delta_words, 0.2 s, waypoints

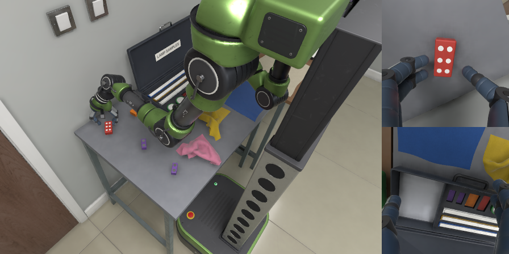R 226 750 1073, 0 100 0, -31 0 -95, 126, tips 0 -75 146, 12 74 147, -12 74 147. L -345 906 761, -1 100 0, -98 0 -21, 47, tips 0 33 146, 12 -31 147, -12 -32 147. Base. Camera 1761, 4 77 63, 100 -5 0

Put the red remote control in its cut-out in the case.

R right 0t500500500i500500500m500500500 L down 2 close 1t500499500i500501500m500501500
